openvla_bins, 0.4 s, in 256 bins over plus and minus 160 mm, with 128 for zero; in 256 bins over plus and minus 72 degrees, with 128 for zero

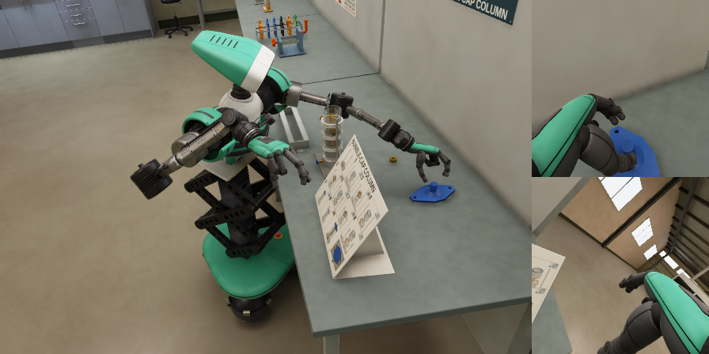R 59 12 999, 34 94 10, 62 -14 -77, 96, tips 15 -10 123, 24 103 125, 6 103 125, -10 40 66, -22 39 59. L 585 -5 1368, 31 94 13, -95 29 12, 54, tips 15 -13 124, 24 -82 126, 6 -81 125, -10 -41 66, -21 -39 60. Base. Camera 1740, -11 -81 -58

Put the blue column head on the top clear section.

128 128 128 128 128 128 255 128 128 128 128 128 128 128 128 128 128 128 128 128 128 128 128 135 132 128 128 128 119 128 125 128 128 132 128 128 131 128 128 128 128 128 128 128 128 128 128
